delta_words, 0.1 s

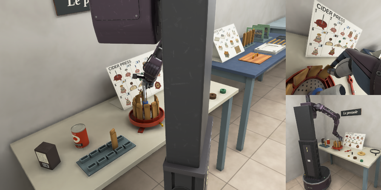R -34 536 1046, -18 98 2, -6 -3 100, 0, tips 14 31 105, 14 45 106, 5 37 57, -8 34 51, -18 34 46. Base. Camera 670, -4 47 88, 100 8 0

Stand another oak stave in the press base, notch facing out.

R right 1 down 7 near 1t501505499i500498499m500500500r500500501l500500500 B500500500
